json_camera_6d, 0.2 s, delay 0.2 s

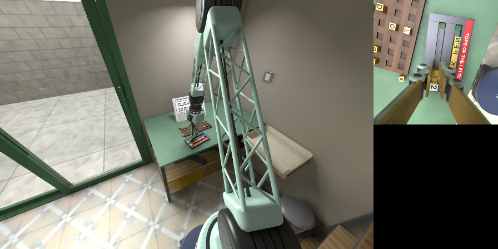R 63 79 1046, 1 76 65, 57 54 -63, 13. Base. Camera 804, 0 -77 -64
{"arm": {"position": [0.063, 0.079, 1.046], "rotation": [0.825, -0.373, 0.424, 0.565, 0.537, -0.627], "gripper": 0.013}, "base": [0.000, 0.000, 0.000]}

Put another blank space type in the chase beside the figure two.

{"arm": {"position": [0.062, 0.091, 1.051], "rotation": [0.820, -0.362, 0.443, 0.572, 0.525, -0.630], "gripper": 0.000}, "base": [0.000, 0.000, 0.000]}
